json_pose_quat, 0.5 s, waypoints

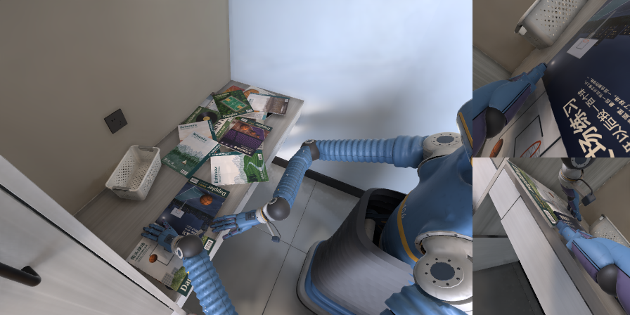R 625 259 710, 20 11 -97, 84 49 23, 30, tips 62 120 84, 27 161 111, 4 170 120, -19 163 112. L 851 445 708, 22 1 -98, -98 -3 -22, 31, tips 62 -120 84, 27 -161 111, 5 -173 117, -18 -162 113. Camera 433 611 1643, 34 -58 -74, -87 -50 -1
{"right": {"position": [0.625, 0.259, 0.710], "rotation": [0.060, 0.495, 0.861, 0.100], "gripper": 0.030, "thumb": [0.062, 0.120, 0.084], "index": [0.027, 0.161, 0.111], "middle": [0.004, 0.170, 0.120], "ring": [-0.019, 0.163, 0.112]}, "left": {"position": [0.851, 0.445, 0.708], "rotation": [0.079, -0.713, 0.692, -0.077], "gripper": 0.031, "thumb": [0.062, -0.120, 0.084], "index": [0.027, -0.161, 0.111], "middle": [0.005, -0.173, 0.117], "ring": [-0.018, -0.162, 0.113]}}

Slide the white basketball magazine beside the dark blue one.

{"right": {"position": [0.625, 0.258, 0.707], "rotation": [0.053, 0.496, 0.862, 0.089], "middle": [0.004, 0.170, 0.118], "ring": [-0.018, 0.162, 0.113]}, "left": {"position": [0.801, 0.442, 0.704], "rotation": [0.063, -0.714, 0.694, -0.064], "gripper": 0.016, "thumb": [0.062, -0.121, 0.084], "index": [0.027, -0.155, 0.117], "middle": [0.005, -0.163, 0.127], "ring": [-0.018, -0.159, 0.116]}}
